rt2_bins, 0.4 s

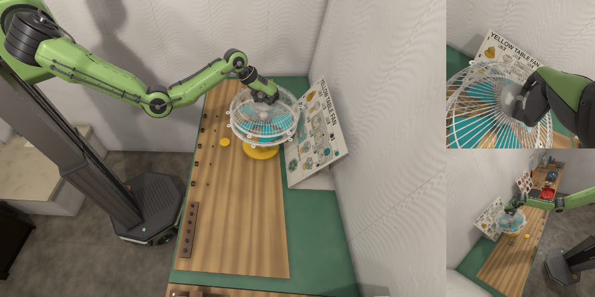R 655 -427 280, 3 -1 -100, 74 -67 3, 4, tips 20 33 107, 19 58 108, 6 45 63, -10 43 56. Base. Camera 190 -933 887, 28 54 -79, 84 -53 -7

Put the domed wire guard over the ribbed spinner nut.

0 128 127 111 121 133 144 255 128 128 128 128 128 128 128 128 128 128 128 128 128 128 128
